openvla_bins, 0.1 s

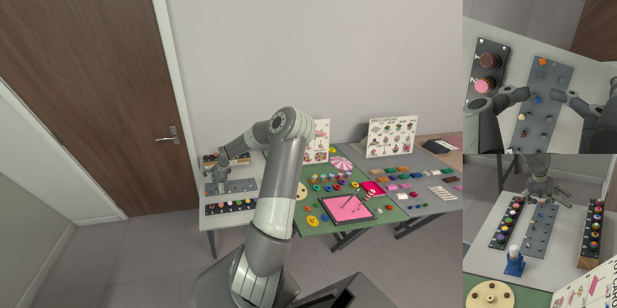R -99 201 944, -27 74 62, -37 -67 64, 32, tips 0 -28 157, 30 124 157, 0 27 160, -30 125 157. Camera 826, 0 -75 -66

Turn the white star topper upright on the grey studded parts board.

139 127 130 129 140 134 54 128 128 128 128 128 128 128 128 128 128 128 128
